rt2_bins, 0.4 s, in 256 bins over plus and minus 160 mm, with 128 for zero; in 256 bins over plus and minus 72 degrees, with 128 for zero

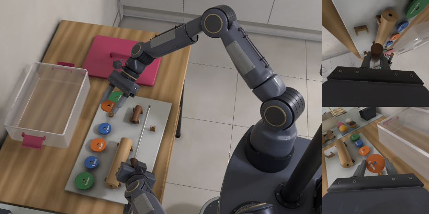R 640 -146 93, 33 77 -55, 90 -44 -7, 54. L 472 61 111, 38 -67 -63, 90 12 42, 25. Base. Camera 202 624 1303, 17 -55 -81, -95 -30 0

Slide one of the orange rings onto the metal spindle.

0 119 161 158 156 122 134 152 156 166 149 119 100 132 255 128 128 128
